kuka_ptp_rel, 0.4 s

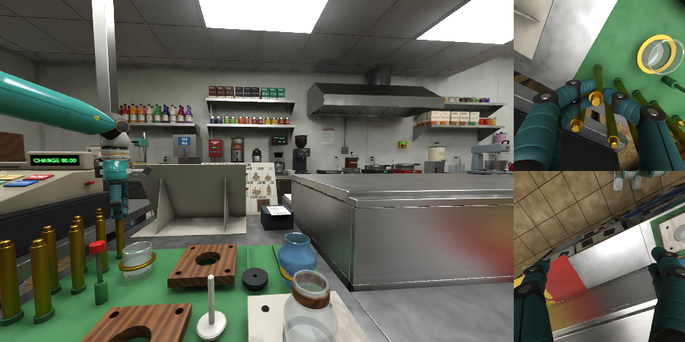R joints 104 89 -62 107 116 -109 -43, 377 -321 360, 0 0 -100, 0 100 0, 126, tips 0 -75 146, 12 74 147, -12 74 147. L joints 82 80 -81 62 -77 82 -128, 507 539 135, 0 0 -100, -60 -80 0, 5, tips 0 11 144, 12 -11 145, -12 -12 145. Torso joints 480. Base. Head 19 4. Camera 195 30 282, 94 33 -7, 33 -95 0

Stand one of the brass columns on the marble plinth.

R: PTP_REL {A1 0.01, A2 0.06, A3 0.02, A4 0.02, A5 0.01, A6 0.00, A7 -0.03}
L: PTP_REL {A1 3.98, A2 0.96, A3 -2.07, A4 0.88, A5 0.90, A6 2.07, A7 0.70}
L: GRIP(0.0)
